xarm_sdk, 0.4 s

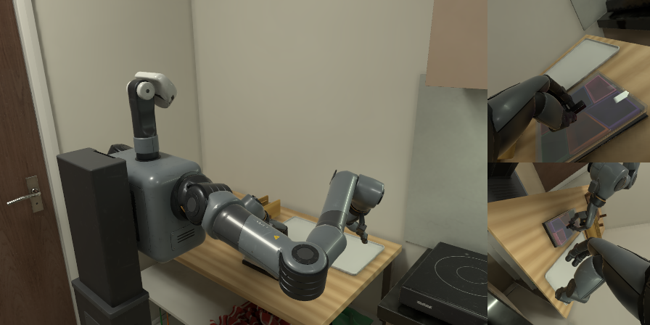R 471 -392 194, 49 -12 -86, -9 98 -19, 60, tips 17 8 124, 27 85 125, 6 85 125, -13 40 66. L 441 -133 72, 2 -3 -100, -100 5 -2, 8, tips 17 -35 123, 25 -59 124, 6 -58 124, -14 -43 56. Base. Camera -517 -899 795, 69 66 -31, 68 -73 -3
right.set_servo_cartesian([471.0, -392.0, 193.9, -167.5, 28.1, -169.0])
right.set_gripper_position(529)
right.move_thumb(16.5, 8.5, 123.5)
right.move_index(27.0, 84.8, 124.6)
right.move_middle(5.6, 84.6, 124.7)
right.move_ring(-13.1, 40.0, 66.4)
left.set_servo_cartesian([440.9, -133.5, 71.6, -178.6, -1.8, -93.0])
left.set_gripper_position(67)
left.move_thumb(16.9, -34.9, 122.8)
left.move_index(24.6, -59.4, 124.5)
left.move_middle(5.6, -58.4, 124.3)
left.move_ring(-13.6, -43.1, 56.1)
base.move(0.0, 0.0, 0.0)

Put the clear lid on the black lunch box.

right.set_servo_cartesian([470.7, -391.8, 194.3, -167.5, 28.1, -169.0])
right.move_thumb(16.7, 9.3, 123.5)
right.move_index(27.0, 84.4, 124.5)
right.move_middle(5.6, 84.7, 124.7)
right.move_ring(-13.3, 40.6, 65.7)
left.set_servo_cartesian([440.5, -132.6, 67.4, -178.6, -1.8, -93.0])
left.set_gripper_position(0)
left.move_thumb(23.2, -67.9, 106.7)
left.move_index(23.6, -41.3, 117.1)
left.move_middle(5.6, -40.5, 114.4)
left.move_ring(-13.5, -43.2, 56.0)
